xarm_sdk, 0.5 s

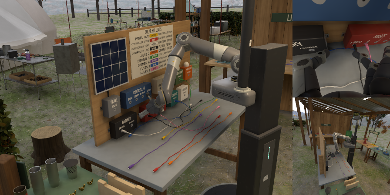R 529 382 112, 76 -2 -65, 7 -99 12, 70, tips 0 -48 174, 30 125 157, 0 46 177, -30 123 158. Base. Camera -923 1364 851, 78 -53 -33, -57 -82 -4
arm.set_servo_cartesian([529.2, 382.0, 112.4, 169.9, -48.6, 11.7])
arm.set_gripper_position(392)
arm.move_thumb(0.0, -47.9, 174.3)
arm.move_index(30.3, 124.7, 156.9)
arm.move_middle(0.0, 45.7, 176.7)
arm.move_ring(-30.3, 123.1, 158.4)
base.move(0.0, 0.0, 0.0)

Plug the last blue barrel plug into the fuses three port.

arm.set_servo_cartesian([513.1, 446.7, 94.5, 166.3, -42.8, 9.2])
arm.set_gripper_position(391)
arm.move_thumb(0.0, -48.0, 174.2)
arm.move_index(30.3, 124.1, 157.3)
arm.move_middle(0.0, 45.7, 176.8)
arm.move_ring(-30.3, 126.1, 155.4)
base.move(0.2, 0.0, 0.0)
